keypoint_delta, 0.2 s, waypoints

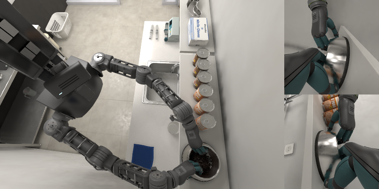R 193 758 -126, 58 75 -32, 67 -22 71, 36, tips 15 21 124, 21 72 125, 4 72 125, -12 73 121. L 249 756 1, 62 74 -27, 9 27 96, 34, tips 14 -23 124, 21 -72 125, 4 -72 125, -13 -74 122. Base. Camera 1281, -7 93 36, 100 7 0

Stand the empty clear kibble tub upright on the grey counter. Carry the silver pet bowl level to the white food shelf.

R500498501503499503497501497t501501500i500500500m500499500r499499501 L500498500500501504500499496t501502500i500501500m500501500r500501500 B500500500
